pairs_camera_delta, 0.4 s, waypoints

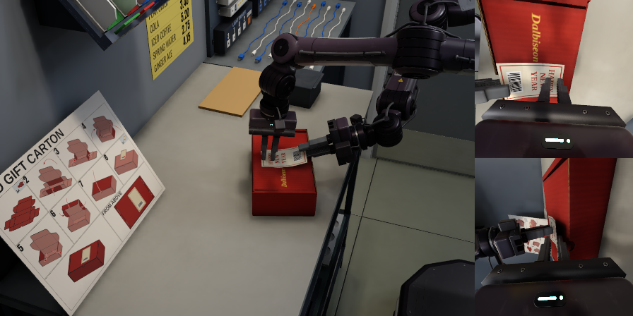R 168 -18 1349, -95 24 21, 32 76 56, 12. L 78 -8 1353, -6 80 60, -100 -6 -2, 12. Base. Camera 891, -1 -80 -60

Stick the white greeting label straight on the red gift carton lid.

R: position x=+20 y=-46 z=+28 rotation rx=+0.1 ry=+5.0 rz=-6.6 | L: position x=-1 y=+4 z=+4 rotation rx=+0.1 ry=+0.2 rz=+0.2 | base forward=+0 left=+0 turn_left=+0.0
